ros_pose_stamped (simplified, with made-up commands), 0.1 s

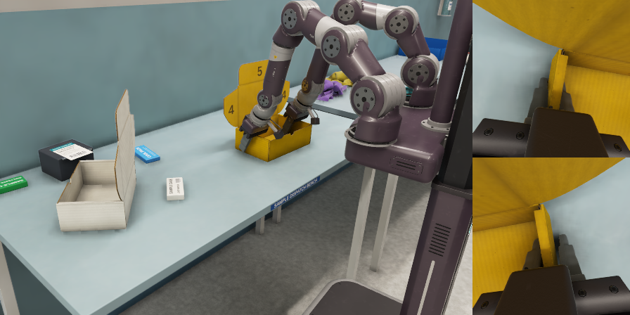R 487 -149 23, 43 -8 -90, -14 -99 2, 24. L 522 83 23, 43 -6 -90, -14 -99 0, 13. Base. Camera -254 1195 601, 54 -73 -42, -80 -60 3
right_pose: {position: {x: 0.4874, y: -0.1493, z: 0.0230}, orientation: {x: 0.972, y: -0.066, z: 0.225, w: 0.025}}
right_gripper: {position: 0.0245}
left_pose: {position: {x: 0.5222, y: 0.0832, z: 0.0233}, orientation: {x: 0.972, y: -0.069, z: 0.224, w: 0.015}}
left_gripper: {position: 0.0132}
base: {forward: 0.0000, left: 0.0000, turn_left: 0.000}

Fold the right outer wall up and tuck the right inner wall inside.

right_pose: {position: {x: 0.4884, y: -0.1491, z: 0.0087}, orientation: {x: 0.969, y: -0.070, z: 0.233, w: 0.042}}
right_gripper: {position: 0.0232}
left_pose: {position: {x: 0.5214, y: 0.0808, z: 0.0185}, orientation: {x: 0.970, y: -0.074, z: 0.232, w: 0.019}}
left_gripper: {position: 0.0003}
